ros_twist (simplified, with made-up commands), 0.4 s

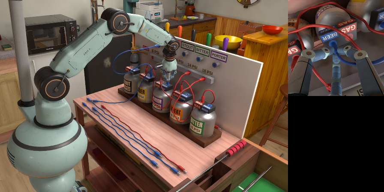R 662 -11 246, 23 21 -95, 68 67 31, 6, tips 0 -13 145, 10 6 146, -7 5 146. Base. Camera -305 -945 844, 57 67 -47, 78 -63 3

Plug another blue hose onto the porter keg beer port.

twist: {linear: {x: -0.004, y: -0.001, z: -0.026}, angular: {x: 0.00, y: 0.00, z: 0.00}}
gripper: {position: 0.000}
thumb: {thumb_x: 0.000, thumb_y: -0.033, thumb_z: 0.021}
index: {index_x: 0.038, index_y: 0.021, index_z: 0.033}
middle: {middle_x: -0.036, middle_y: 0.021, middle_z: 0.035}
cmd_vel: {linear: {x: 0.000, y: 0.000}, angular: {z: 0.000}}
